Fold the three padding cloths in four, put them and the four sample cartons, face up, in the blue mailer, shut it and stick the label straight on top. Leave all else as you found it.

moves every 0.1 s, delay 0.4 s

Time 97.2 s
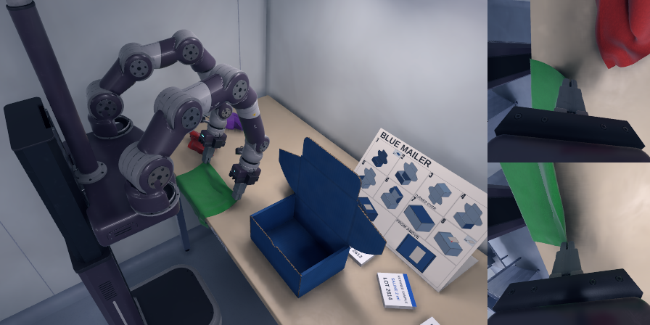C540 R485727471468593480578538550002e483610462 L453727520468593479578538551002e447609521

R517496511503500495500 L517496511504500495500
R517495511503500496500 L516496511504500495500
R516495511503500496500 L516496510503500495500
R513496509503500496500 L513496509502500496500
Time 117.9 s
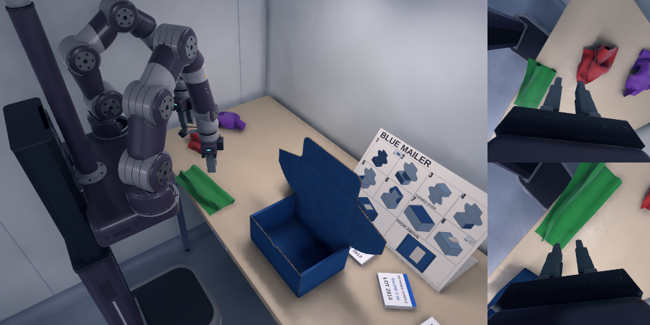C540 R464703485500600500496500600028e454582460 L437693536500600500548500588028e405579510

R496498507500484500500 L499493513501491500500
R496498507500483500500 L498494512500491500500
R496498507500483500500 L498495512500491500500
R496499506500484500500 L498496512501491500500
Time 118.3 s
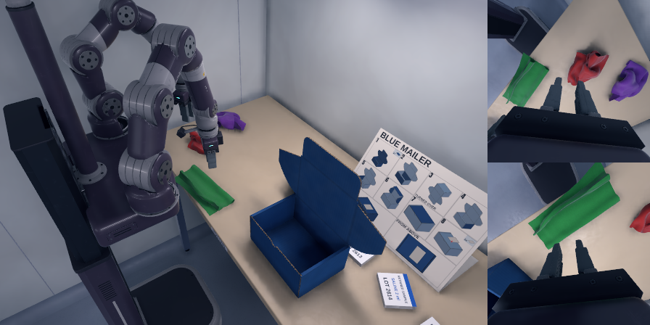C540 R463702489500600500474500597028e452582461 L437690542500600500537500593028e405579512

R497499506501485500500 L498497512501491500500
R497499504501487500500 L498498509500493500500
R497499502500491500500 L498498505500495501500
R498499500500496500500 L499498502
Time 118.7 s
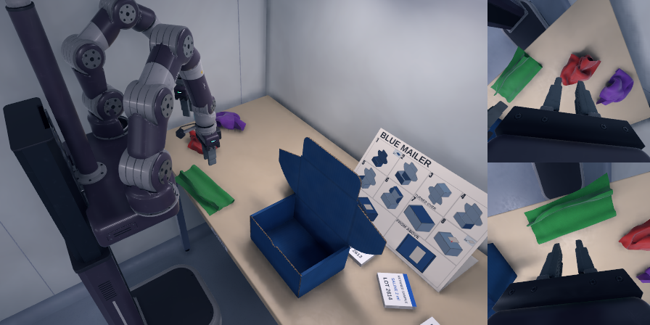C540 R461702493500600499447501585028e451583462 L436687549500600500522500598028e404579515

hold
hold
hold
R500499499
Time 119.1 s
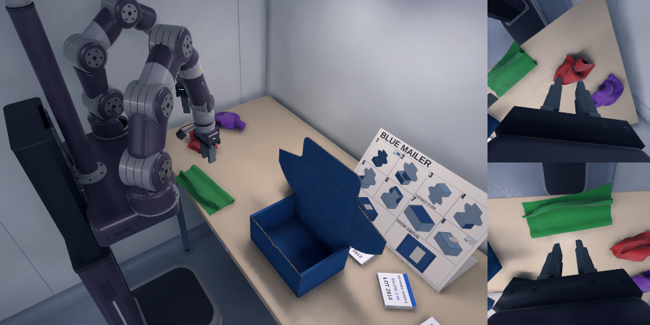C540 R460702495501600500434501575028e450583463 L436687553500600500512500599028e404579517

hold
R501499498 L499499498
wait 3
R500500498500503500508 L500499496500502499508
R501500496500507500500 L500500493500504499500
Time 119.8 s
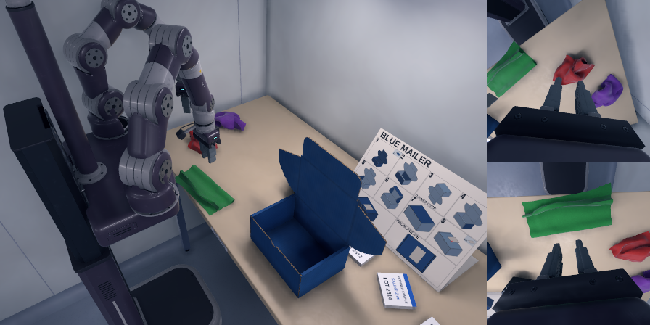C540 R460702495501600500434500575028e450583463 L436687553499600500512500599028e404579517

R502499494500511500500 L500501489500505500500
R503499492500515500500 L500502486500507500500
R503501491500516500500 L500504484500508500500
R503501491500516500500e502500498 L499504485500508500500e503496498
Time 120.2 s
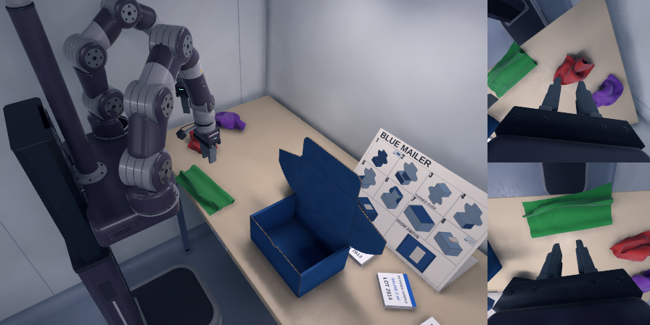C540 R461702494500600500435500576036e450583463 L436687553500600500514500599036e404579516

R503501491500516500500 L499505485500509500500
R503501491501516500500 L499507485500509500500
R502502490500516500500 L499508484500508500500
R502502490500516500500 L498507484500508500500
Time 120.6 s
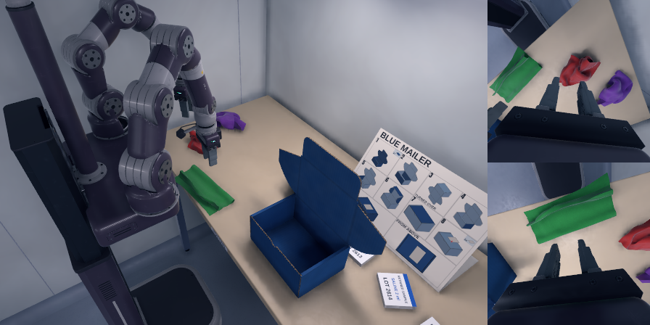C540 R462702492500600500452500588036e451583462 L436688547500600500523500597036e404579514

R502503489500516500500 L498508484500508499500
R502503489500516500500 L498509484500508499500
R502503489500516500500 L498510483500508500500
R502503489500516500500 L499511484500508500500
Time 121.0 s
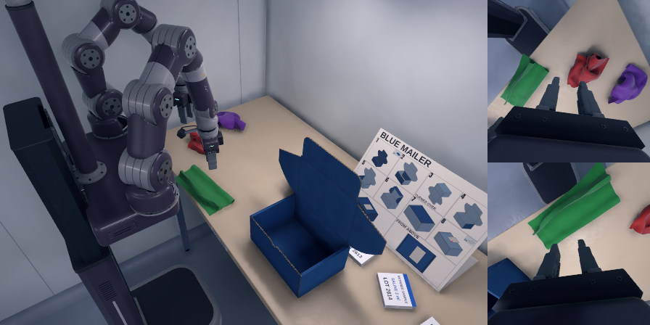C540 R463703488500600500476500597036e453583461 L435691541500600500536500593036e405578513

R502504489500516500500e502500498 L498512484499508500500e510501502
R502505488500516500500e502501498 L497511483499508500500e511501502
R503505488500516499500 L498512483500508500500
R502505487500516500500 L498512483500508499500
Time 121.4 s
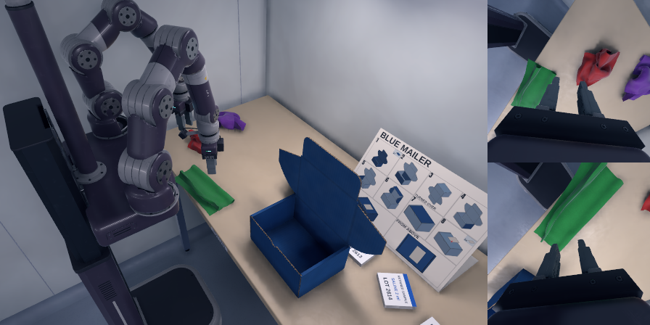C540 R464705484499600500501500600036e454583460 L435696534500600501547499588036e407579511

R501505487500515500500 L497512483500509499500
R502505487500516500500 L497512483500508500500
R502506486500516500500 L497513482500507500500
R501509484500516500500 L496514480500507499500
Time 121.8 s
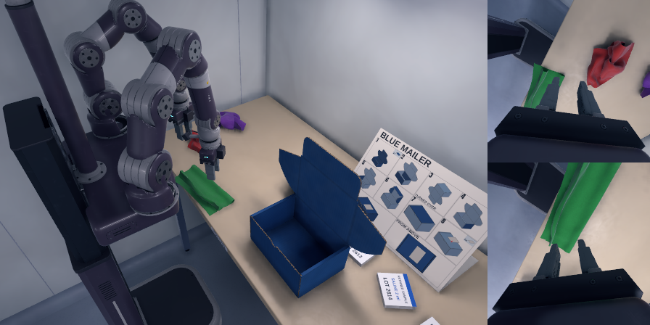C540 R465707479500600500526500597036e456584459 L434702527500600500558500581036e411581511

R501512482500516499500 L495516478500507500500
R501514481500515499500 L495517477500506500500
R500517482500516500500 L496520479499506499500
R499521484500516500500 L496523483500506500500e523519498
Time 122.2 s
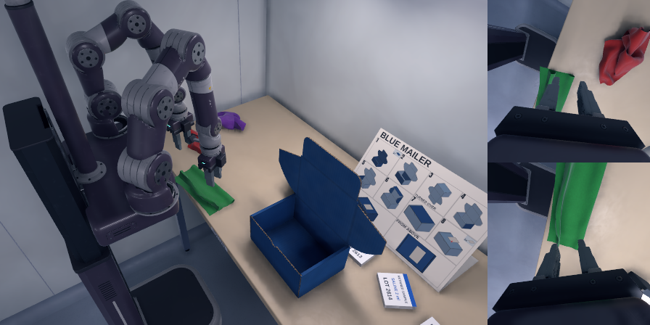C540 R466710473499600500548500587036e458585458 L433708520500600501568500573036e414584510

R499527489500513500500 L497528489500505500500
R499530495500509500500 L498532495500504500500e527531506
R499527499500505500500 L499528499
R499522500e515524523 L499522500e507514504
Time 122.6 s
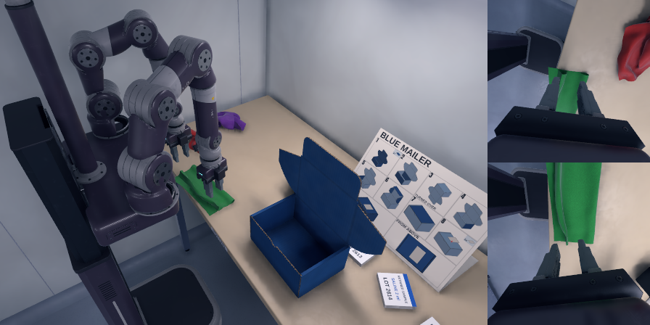C540 R467715467500600500566500575036e462590459 L431715512500600501574499567036e420590506

R499512499 L499512500
hold
hold
hold
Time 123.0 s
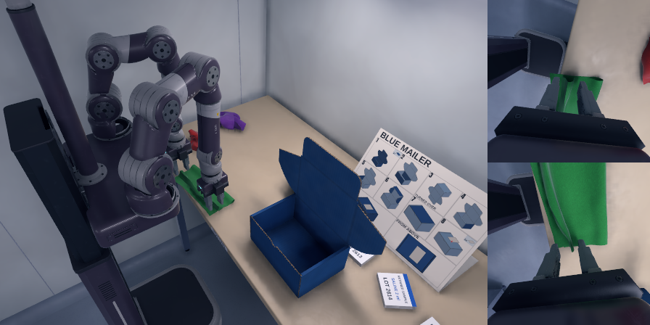C540 R466728463500600499578501562036e466603463 L430728508500600500579500562036e432603508

L500499499
hold
hold
R499500500
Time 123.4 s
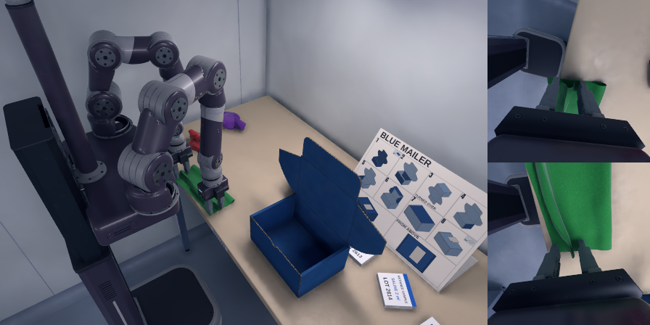C540 R466733463500600500579501562036e469606467 L430733508500600500579500562036e432606508

hold
hold
hold
R500499500501500500495 L500499499500500500495
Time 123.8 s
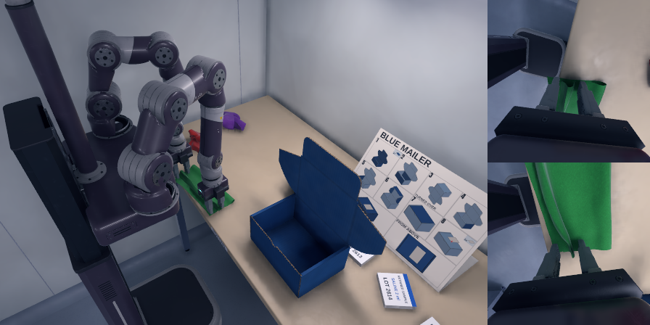C540 R466733463500600500579500562036e469606467 L430733508500600500579500562036e432606508

hold
R499499499500500500495 L499499500500500500495
L499500500
R499499499500500500495 L499500499500500500495
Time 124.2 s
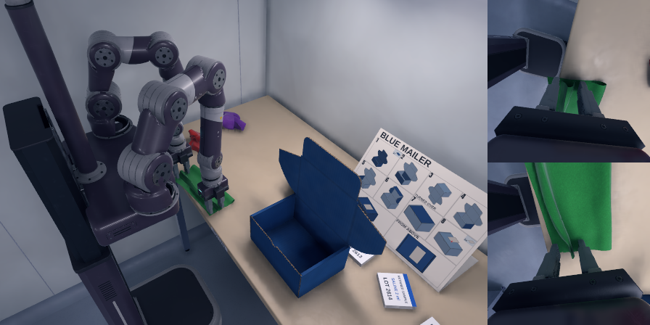C540 R466733463500600500579500562036e469606467 L430733508500600500579500562036e432606508

hold
R500500499500500500495 L499499499500500499495
hold
R499499500500500500495 L499499499500500500495
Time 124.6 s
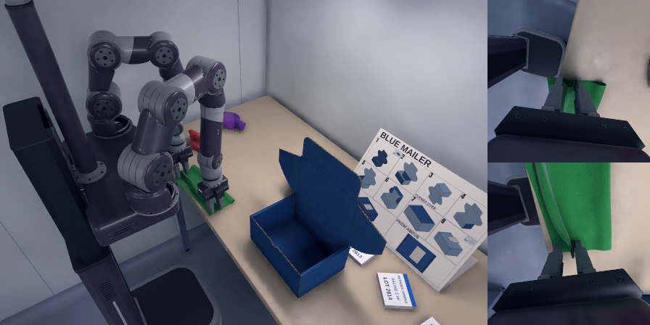C540 R466733463500600500579500561021e469606467 L430733508500600500579500562021e432606508

hold
R499499499500500500497 L500499500501500500497
hold
R499499499500500500497 L499500499500500500497
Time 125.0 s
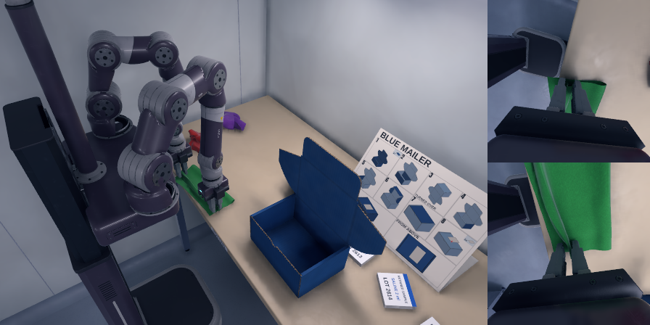C540 R466733463499600500579500561011e469606467 L430733508501600500579500562011e432606508

hold
L499499499500500500497
hold
hold
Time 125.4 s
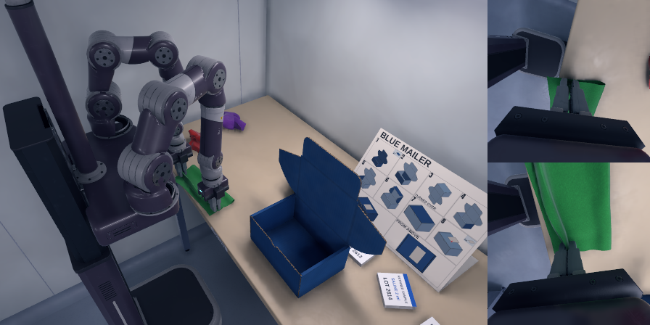C540 R466733463499600500579501562002e469606467 L430733508500600500579499562003e432606508

L499500500500500500505
hold
L500499499
hold
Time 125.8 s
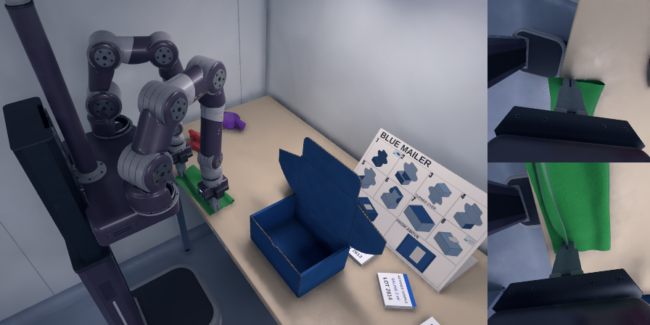C540 R466733463499600500579501562002e469606467 L430733508500600500579500562002e432606508

hold
hold
hold
hold
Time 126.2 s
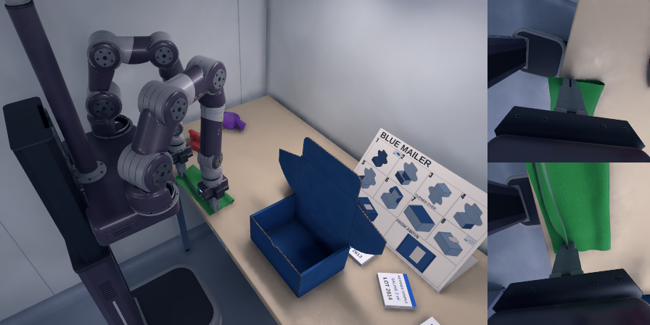C540 R466733463499600500579501562002e469606467 L430733508500600500579500562002e432606508

R499500499 L499499500
hold
L499500500
R499499499
hold
L500498499
R500495500 L501495500
R501490500 L502490501500501500500
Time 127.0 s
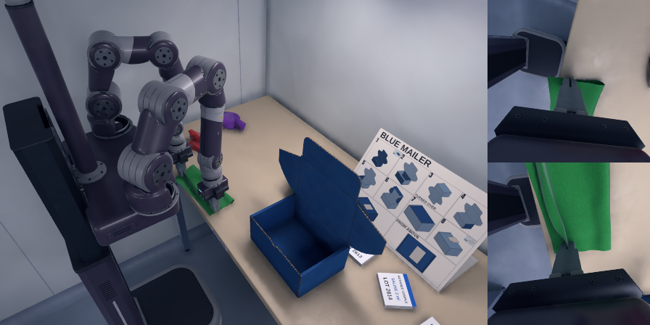C540 R466733463499600500579501562002e469606467 L430733508500600500579500562002e432606508

R503485501500500499500 L503485502
R505481502500501499500 L506482503500501500500
R507480504 L508481505
R509482506500501500500 L510482506500501500500
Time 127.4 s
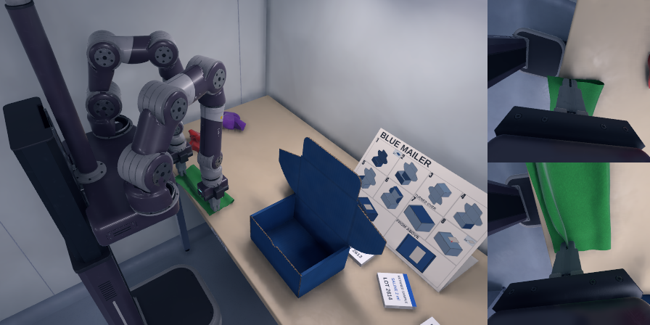C540 R466732463499600500579501562002e469605467 L430732508500600500579500562002e431605508

R511485507500501500500e498486488 L512484507500502500500
R512486508500501500500 L513486508
R514487509500502500500 L514487508500501500500
R515489509 L515489509500501500500
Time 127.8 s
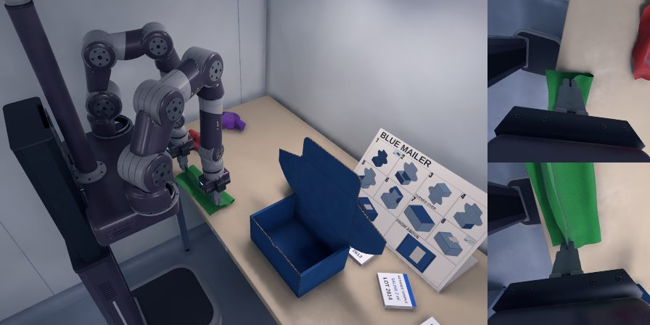C540 R469724464500600500579500561002e468598463 L433724510500600500580500561002e428598508

R516491509500501500500 L516491510500501500500
R517492510 L516493510500501500500
R517495510500501499500 L517495510500502500500
R517498510500502499500 L518498511
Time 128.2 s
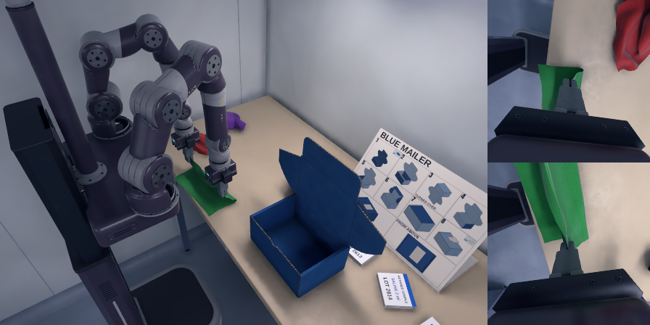C540 R474718468500600500581500559002e467592459 L439718513500600500581500559002e426593508

R516502509 L517502511501501500500
R515505509500501500500 L517505510
R515507509 L516507509500501499500
R514508508500501500500 L516508509500502499500
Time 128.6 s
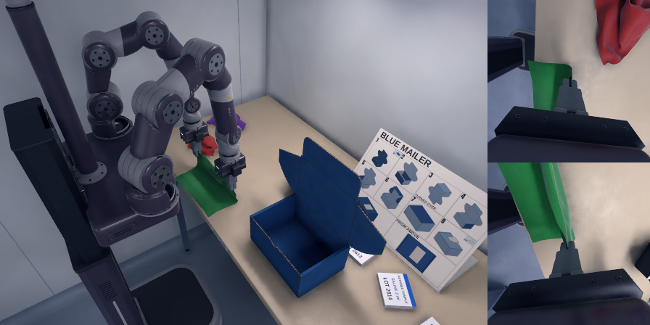C540 R482715472500600500581500558002e470591457 L447715518500600500582500557002e427592510

R513509507500502499500 L516509509
R513510507 L515510509
R513510507 L515510509501501499500
R512510507501501500500 L515510509
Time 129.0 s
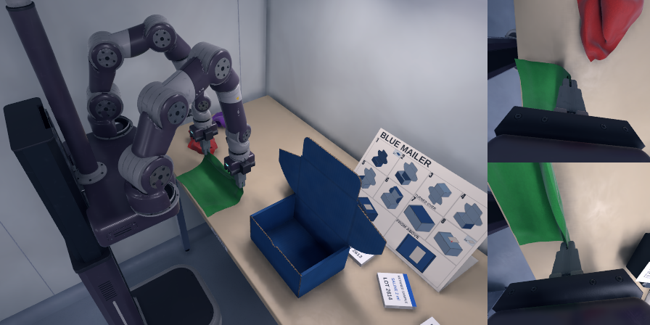C540 R490717476500600500583500556002e474594459 L455717523500600500583500556002e431595512

R511511507 L515511508
R511512507 L514512508500500500500
R511512507 L513513508
R510512506 L512513508
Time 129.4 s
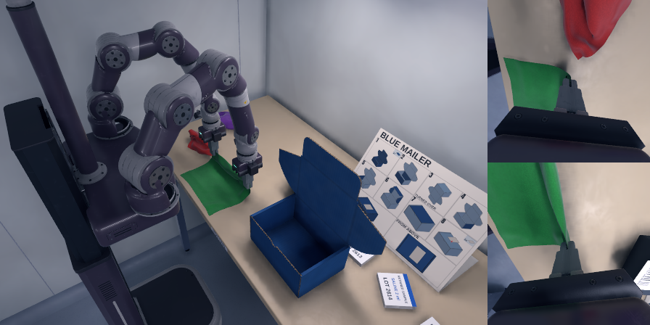C540 R496722480500600499584500555002e478600461 L462722527500600500584500554002e436601515

R508511504 L510510507
R505508503 L507507504
L503503501
hold
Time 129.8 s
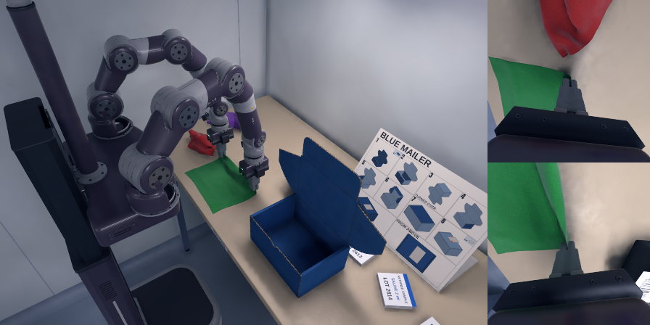C540 R501727482500600500584500554002e481606463 L468727530500600500584500554002e440608517

hold
R499501499
R499501499500500500540 L500499500500500500540
R499501499500500500540 L500499500500500500540
